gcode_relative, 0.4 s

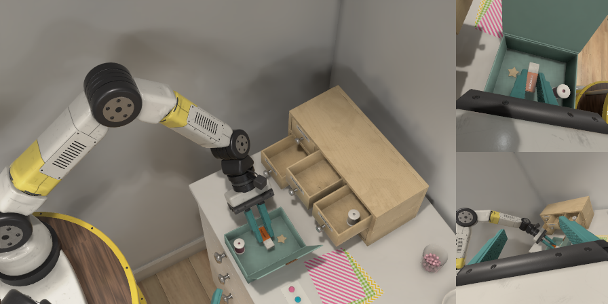R 451 -337 1242, 62 77 -18, 69 -64 -34, 110. L 632 -64 851, 1 -62 -78, -100 -2 0, 21. Camera 304 -673 2350, 20 49 -85, 89 -46 -5

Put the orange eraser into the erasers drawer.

T1 G91 G1 X-0.5 Y-0.1 Z0.2
T2 G91 G1 X7.3 Y30.5 Z43.2 A-0.3 B0.1 C14.1 S13.2
